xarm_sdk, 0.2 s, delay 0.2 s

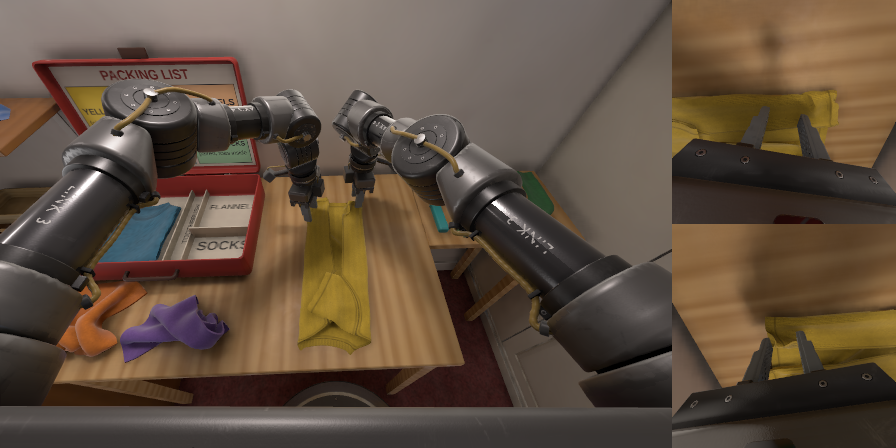R 667 -60 58, 0 5 -100, -99 -17 -1, 34. L 611 72 66, -1 -6 -100, 97 -25 1, 41. Base. Head 0 52. Camera 125 0 626, 62 0 -79, 0 -100 0
right.set_servo_cartesian([666.5, -60.0, 58.5, -179.7, 2.8, -80.4])
right.set_gripper_position(266)
left.set_servo_cartesian([610.5, 72.0, 66.1, 179.6, 3.2, 75.5])
left.set_gripper_position(315)
base.move(0.0, 0.0, 0.0)
head.move(0.1, 51.9)

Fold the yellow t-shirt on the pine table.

right.set_servo_cartesian([669.2, -61.6, 55.2, -180.2, 2.8, -87.6])
left.set_servo_cartesian([652.9, 72.0, 59.4, 179.9, 3.3, 86.4])
left.set_gripper_position(292)
base.move(0.2, 0.0, 0.0)
